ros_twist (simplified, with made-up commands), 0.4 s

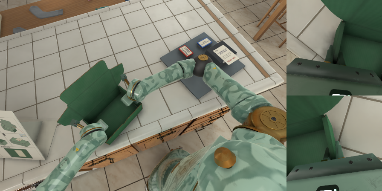R 543 -81 944, 42 4 -91, 7 -100 -1, 10. L 523 148 958, 42 3 -91, 7 -100 0, 9. Base. Camera 236 65 1648, 33 -27 -91, -71 -71 -5

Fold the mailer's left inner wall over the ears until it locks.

right_twist: {linear: {x: 0.000, y: 0.000, z: 0.000}, angular: {x: 0.00, y: 0.00, z: 0.00}}
right_gripper: {position: 0.008}
left_twist: {linear: {x: -0.001, y: 0.000, z: -0.036}, angular: {x: 0.00, y: 0.00, z: 0.00}}
left_gripper: {position: 0.007}
cmd_vel: {linear: {x: 0.000, y: 0.000}, angular: {z: 0.000}}
